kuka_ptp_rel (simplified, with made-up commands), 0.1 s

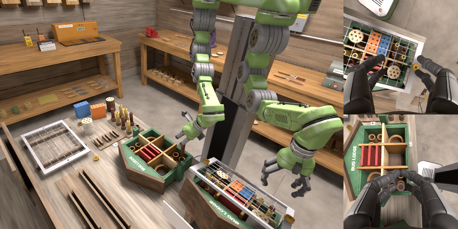R joints -58 22 41 30 98 146 -20, 394 139 971, 13 -48 -87, -97 -26 0, 0, tips 18 -7 146, 18 6 146, -18 16 147, -18 -16 147. L joints 59 -17 76 59 75 -165 -41, 289 542 1061, 0 0 -100, -54 84 0, 70, tips 19 43 147, 18 -43 147, -18 -43 147, -18 43 147. Torso joints 830. Base. Camera 823 662 1581, -46 -67 -57, -85 52 7

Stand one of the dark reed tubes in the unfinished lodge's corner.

R: PTP_REL {A1 -0.08, A2 0.85, A3 -1.85, A4 0.47, A5 0.87, A6 -0.98, A7 1.08}
